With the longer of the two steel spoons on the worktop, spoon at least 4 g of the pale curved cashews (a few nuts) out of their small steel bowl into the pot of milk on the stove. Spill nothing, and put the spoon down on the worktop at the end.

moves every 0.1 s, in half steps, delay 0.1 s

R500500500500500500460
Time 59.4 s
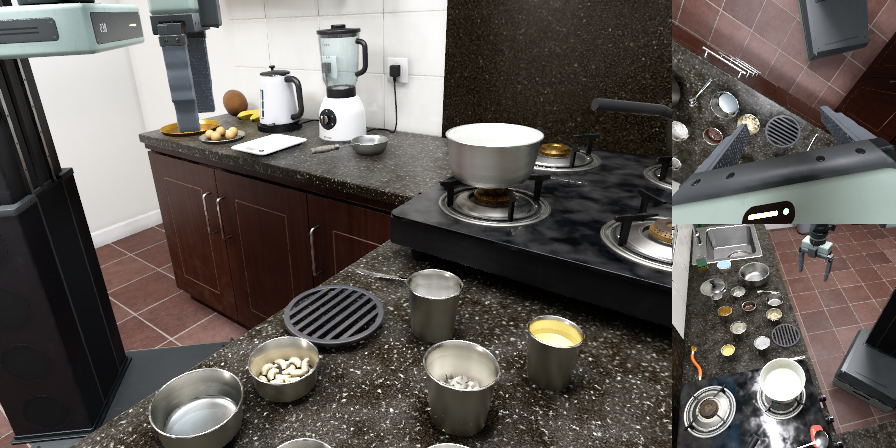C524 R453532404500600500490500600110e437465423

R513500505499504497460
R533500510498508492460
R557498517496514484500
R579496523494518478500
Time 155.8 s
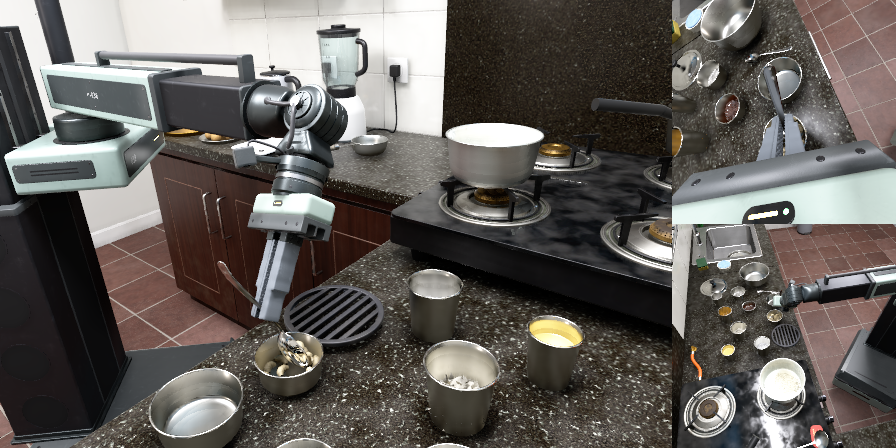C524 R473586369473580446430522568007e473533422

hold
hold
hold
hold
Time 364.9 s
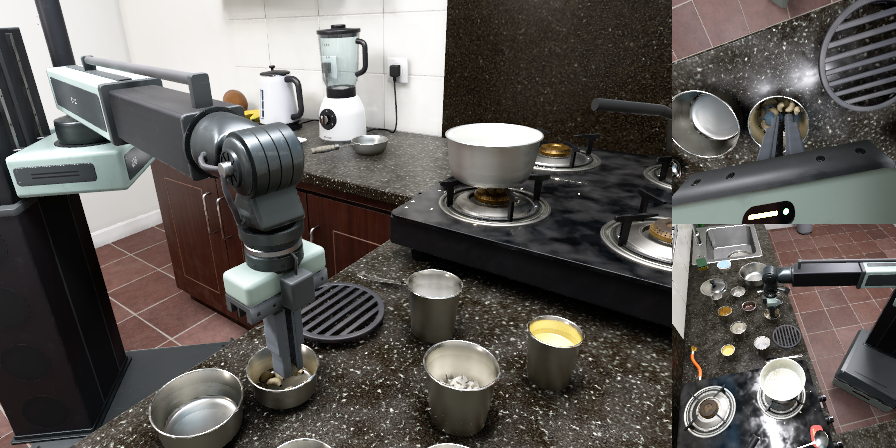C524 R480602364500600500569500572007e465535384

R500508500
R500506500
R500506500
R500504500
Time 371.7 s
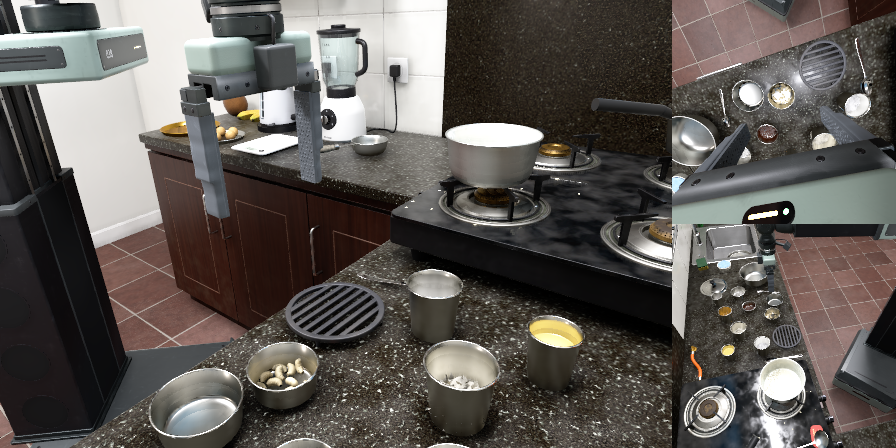C524 R480544364500600500569500572110e465477384

hold
hold
hold
hold
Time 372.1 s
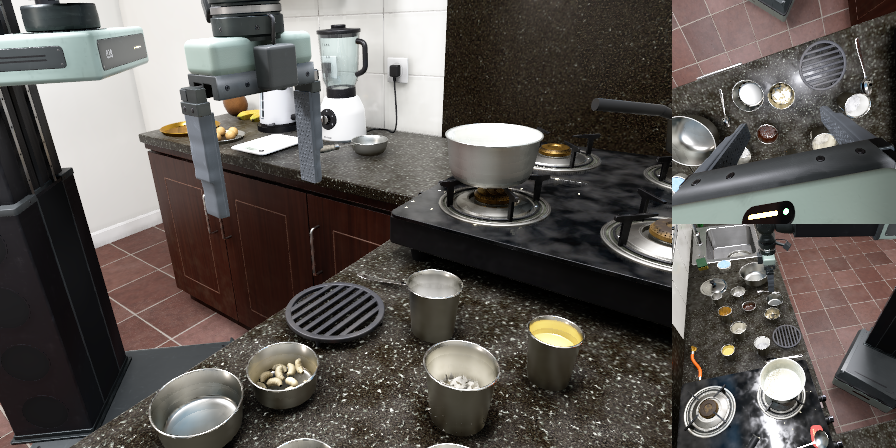C524 R480544364500600500569500572110e465477384

hold
hold
hold
hold
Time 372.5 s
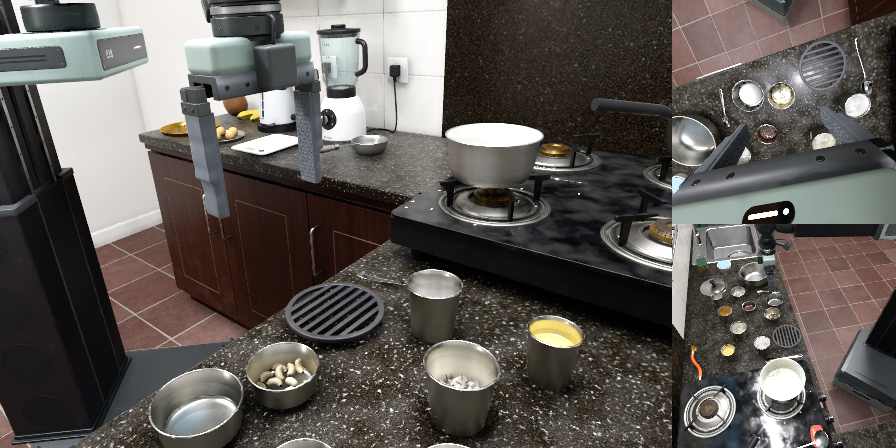C524 R480544364500600500569500572110e465477384

done
